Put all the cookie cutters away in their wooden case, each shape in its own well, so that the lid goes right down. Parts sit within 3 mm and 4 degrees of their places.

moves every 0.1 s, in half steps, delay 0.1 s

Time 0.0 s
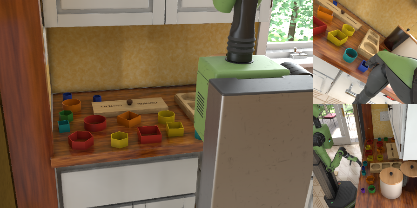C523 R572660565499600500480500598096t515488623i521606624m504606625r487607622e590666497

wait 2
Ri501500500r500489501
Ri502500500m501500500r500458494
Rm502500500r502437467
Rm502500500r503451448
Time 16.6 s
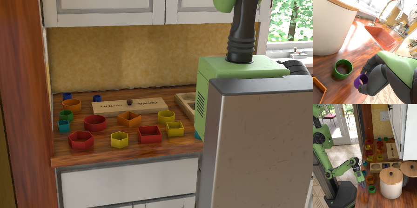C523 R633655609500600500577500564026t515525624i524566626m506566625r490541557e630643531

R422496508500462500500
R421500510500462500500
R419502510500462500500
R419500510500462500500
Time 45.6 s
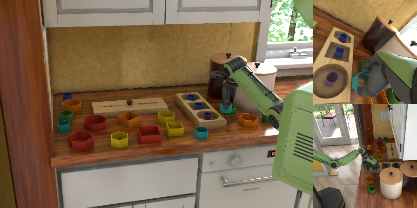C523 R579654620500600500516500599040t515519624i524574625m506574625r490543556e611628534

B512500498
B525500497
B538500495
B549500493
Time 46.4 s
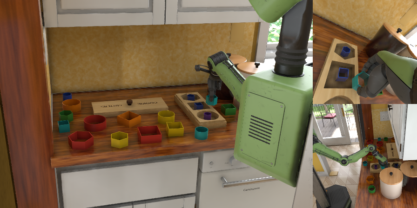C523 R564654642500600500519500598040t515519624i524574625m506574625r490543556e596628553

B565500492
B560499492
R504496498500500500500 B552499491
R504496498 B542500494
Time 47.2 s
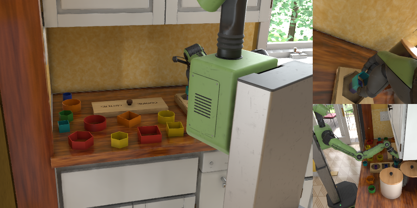C523 R545655670500600500522500598040t515519624i524574625m506574625r490543556e572628582

hold
hold
hold
hold
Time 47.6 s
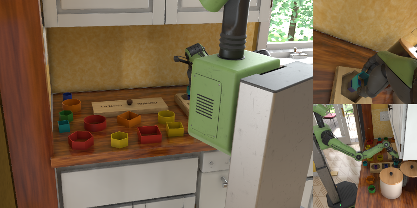C523 R546654670500600500522500598040t515519624i524574625m506574625r490543556e573628582

hold
hold
R498508500t500512498m500495499
R494518503500500502500
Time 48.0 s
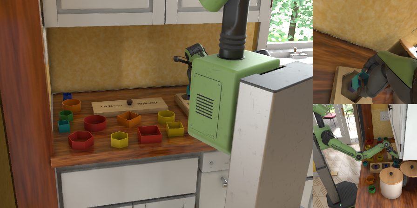C523 R546654669500600500522500598040t515519624i524574625m506574625r490543556e572628582

R494526503
R498526502
R500530500
R500530500
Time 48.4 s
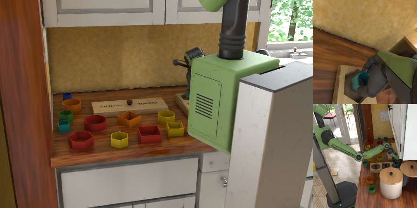C523 R545659670499600500522500598040t514519624i524574625m506574625r490543556e572629581

R500528500
R500522500500500500500
R500516498
R500510498
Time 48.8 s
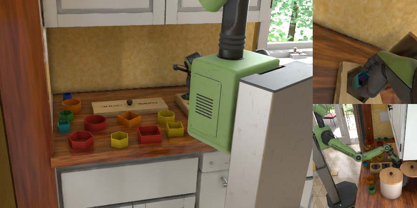C523 R545665670499600500522500598040t514519624i524574625m506574625r490543556e572630580

R500506500500500500500
hold
hold
hold
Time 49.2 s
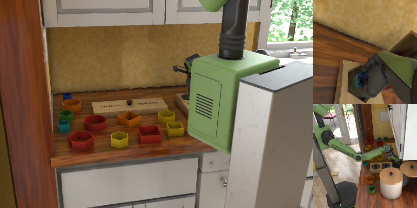C523 R545666670499600500522501598040t514519624i524574625m506574625r490543556e572631580

Rt501509499i499495500m500496499
Rt500503500i500498500m500499500
Rt500499500i500501500m500501500
Rt500498500i500502500m500502500
Rt500497500i500504500m500503500
Rt500497500i500504500m500504500
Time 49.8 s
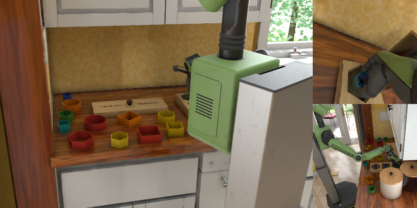C523 R545666670499600500522501598043t514517625i524575626m506575625r490543556e572631580

Rr500499502
Rt501499500r500499505
R500498500r500499505
R500490500r500499506
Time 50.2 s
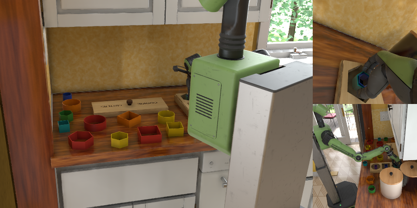C523 R545666670499600500522501598049t514515625i524579626m506579625r490542558e572631580

R500478500r500499505
R498466500500502500500r500499504
R496460498
R481460494500496500500
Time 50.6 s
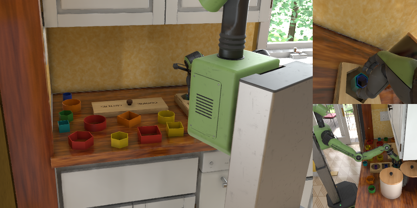C523 R545662670499600500522501597050t515514625i524579626m506579625r490540565e572630581

R462466486500488500500
R435476478500478500500
R419484472500472498500
R408492469500468498500
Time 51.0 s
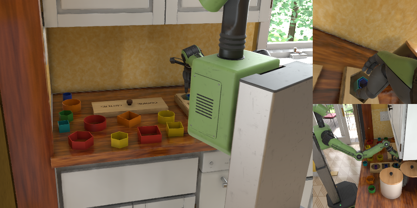C523 R538655668499600500515500599050t515514625i524579626m506579625r490540566e569629581

R406498469500468500500
R407500471500468500500
R407500471500468500500
R406500469500468500500
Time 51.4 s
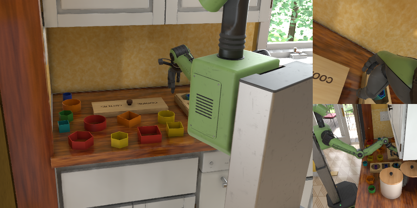C523 R520654662500600500492500600050t515514625i524579626m506579625r490540566e559630578

R411500471500470500500
R425500475500476500500
R446498481500482500500
R471500489
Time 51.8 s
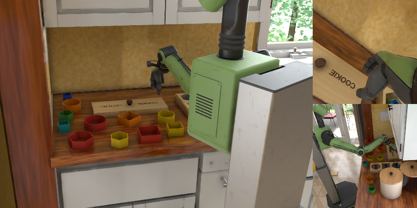C523 R502654656500600500472500596050t515514625i524579626m506579625r490540566e549629576

hold
R498500500
hold
B500500501
B502500509
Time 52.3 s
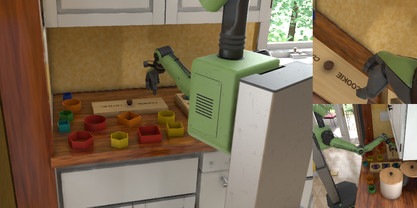C523 R499654655500600500468500595050t515514625i524579626m506579625r490540566e547628575

B506500523
R496500498 B510500541
B514501556
R494502499500498500500 B516501567
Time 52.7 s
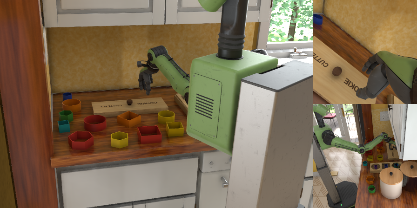C523 R487654653500600500463500593050t515514625i524579626m506579625r490540566e540628576

R496500500 B518501572
B518501573
B518501571
B516501564
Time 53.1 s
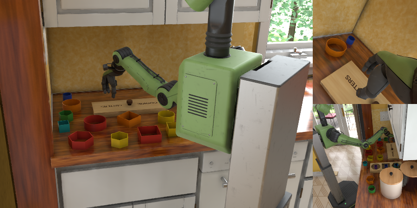C523 R446654640500600500445500583050t515514625i524579626m506579625r490540566e514628575

B513501552
B509500537
R506498499 B505500519
R506498501
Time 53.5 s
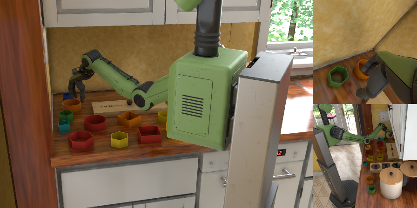C523 R416654625500600500432500574050t515514625i524579626m506579625r490540566e494628571

R506498501500502502500
hold
R500500500500500500500
hold
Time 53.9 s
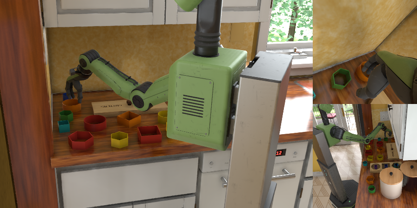C523 R416654624500600500432500574050t515514625i524579626m506579625r490540566e493629571

hold
R500500498
hold
hold
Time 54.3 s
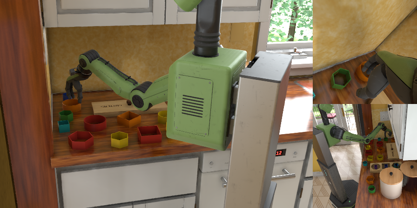C523 R416654624500600500432500573050t515514625i524579626m506579625r490540566e493629571

hold
R491500491500496500500t500495500i500505500m500505500
R480500482500492500500t500489500i500511500m500511500
R467498469500486500500i500509500
R458498464500484500500m500505500
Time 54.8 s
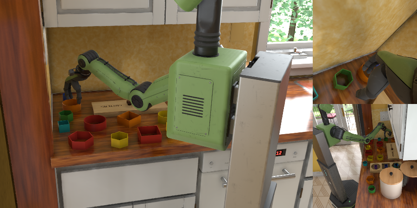C523 R414654622500600500430500572060t515510625i524585626m506585626r490540566e492628570

R460500466500486500500
R471500475500490500500
R484500486500494500500
hold
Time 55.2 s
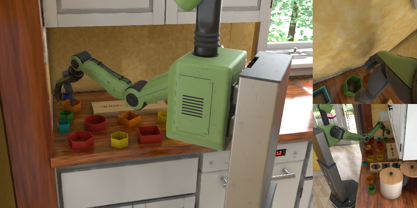C523 R406654616500600500424500565071t515504625i524589626m506589625r490540566e487626567

hold
hold
R500514498i500501500
R500530498
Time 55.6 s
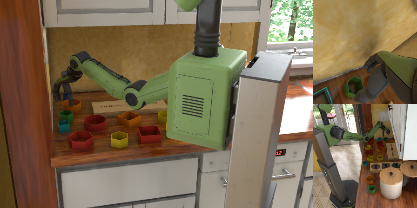C523 R406654615500600500423500564071t515503625i524589626m506589625r490540566e487625567

R502542500
R500542500
R500540500
R500532498
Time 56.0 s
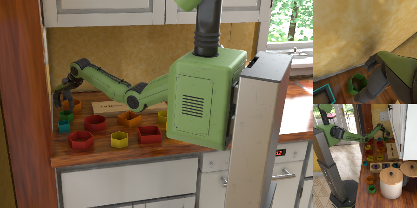C523 R406662615500600500423500564071t515503625i524590626m506589625r490540566e488628566

R500524500
R500516500
hold
hold
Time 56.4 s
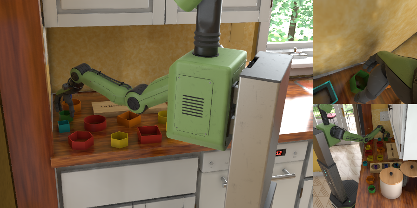C523 R406667615500600500423500564071t515503625i524590626m506589625r490540566e489629565

hold
Rt500504500i500497500m500496500
Ri500496500m500495500
Rt500504500i500496500m500495500
Rt500504500i500496500m500495500
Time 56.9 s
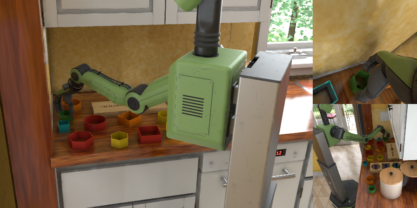C523 R406667615500600500423500564065t515507625i524587626m506585626r490540566e489629565

Rt500504500i500496500m500495500
Rt500504500i500495500m500495500
Rt500504500i500495500m500495500
Rt500504500i500495500m500494500
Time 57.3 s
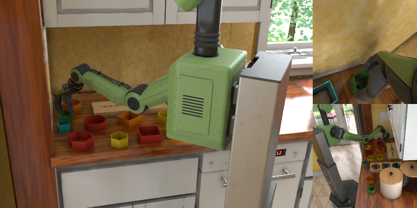C523 R406667615500600500423500564055t515511625i524581626m506580626r490540566e489629565

Rt500499500i500495500m500500499
Ri500495500
Ri500494500
Rt500503500i500499500m500499500
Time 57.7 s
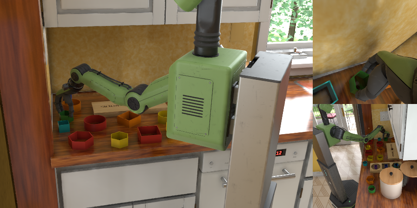C523 R406667615500600500423500564053t515509625i524576626m506579625r490540566e489629565

Rt500509500i499498500m500497500r500500499
Rt501514499i499497499m500495499r500500497
R500498498i499494499m500495499
R500490498t501512499i499492499m500493499r500500497
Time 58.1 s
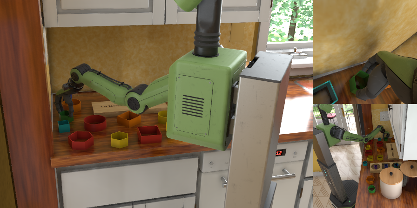C523 R406667615500600500423500564050t515512625i524576626m506578625r490540564e489629565

R500478500r500500497
R500462500
R502454502r500500497
R517454510500506500500
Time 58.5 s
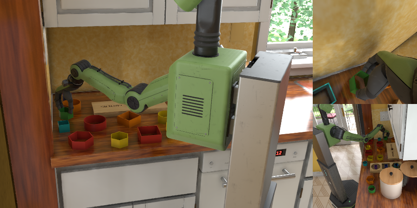C523 R406662615500600500423500564050t515512625i523575626m506577625r490540560e488628566

R536462522500512500500t500513499i500493499r500501497
R560474538500520500500
R576484551500528500500
R586494556500532500500r500501499
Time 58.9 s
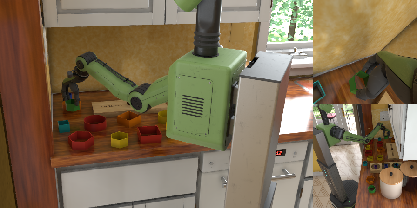C523 R415655621500600500430500571050t515512625i524575626m506578625r490541557e492629569

R586498556500534500500
R586500556500534500500
R586500556500534498500r500501499
R584500554500534498500
